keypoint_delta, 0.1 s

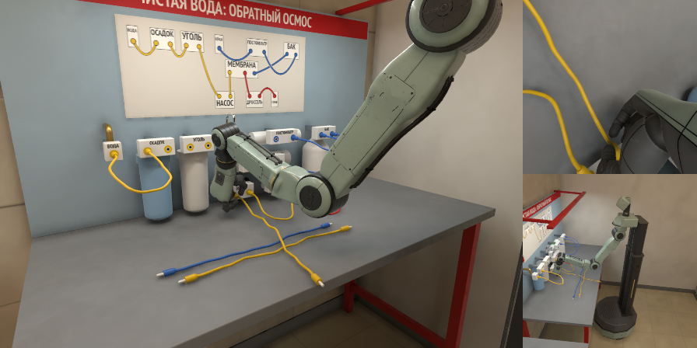R -81 340 1027, 32 57 76, -54 77 -35, 6, tips 22 38 128, 24 74 130, 8 52 85, -13 50 76. Base. Camera 396, 0 24 97, 100 1 0

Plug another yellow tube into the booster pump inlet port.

R498488476504495503496506498t500496500i499504500m499500505r500499504 B500500500
